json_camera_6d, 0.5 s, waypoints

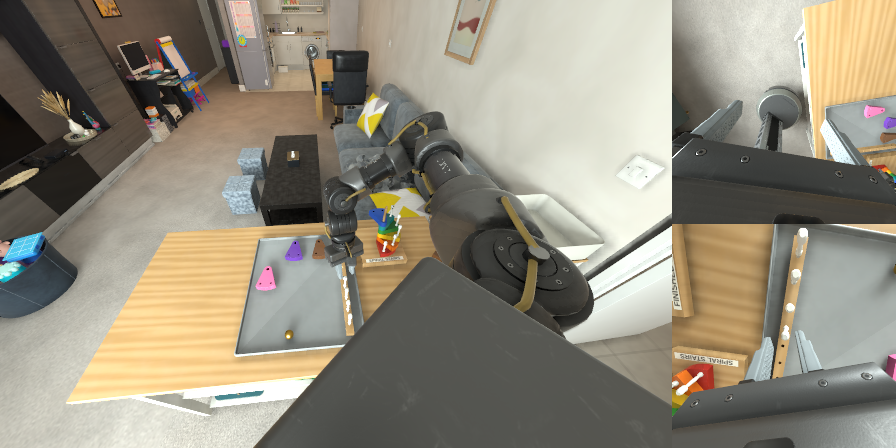R 32 158 735, 8 80 59, -89 32 -32, 32. L -495 237 223, 0 71 71, 32 -67 67, 110. Base. Head -45 45. Camera 754, 0 -71 -71
{"right": {"position": [0.032, 0.158, 0.735], "rotation": [0.446, 0.502, -0.741, -0.892, 0.320, -0.320], "gripper": 0.032}, "left": {"position": [-0.495, 0.237, 0.223], "rotation": [-0.947, -0.226, 0.228, 0.321, -0.671, 0.668], "gripper": 0.110}, "base": [0.000, 0.000, 0.000], "head": [-0.785, 0.784]}

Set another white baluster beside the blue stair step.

{"right": {"position": [0.032, 0.185, 0.760], "rotation": [0.438, 0.502, -0.746, -0.896, 0.314, -0.315], "gripper": 0.032}, "left": {"position": [-0.494, 0.237, 0.223], "rotation": [-0.947, -0.226, 0.228, 0.321, -0.671, 0.668], "gripper": 0.110}, "base": [0.000, 0.000, 0.000], "head": [-0.784, 0.784]}
